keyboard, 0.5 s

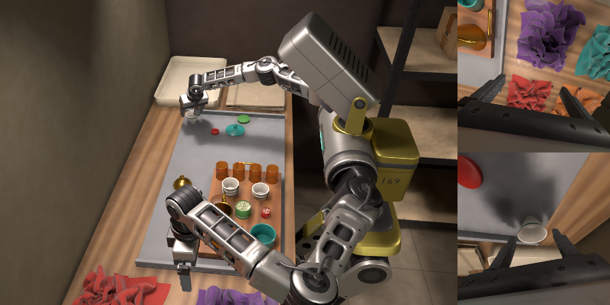R -162 994 1446, -18 90 40, -92 0 -40, 74. L -89 811 553, 0 100 0, -10 0 -99, 110. Base. Camera 1063, 0 65 76, 100 0 0

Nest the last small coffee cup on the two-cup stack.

R> f9 w1 x23
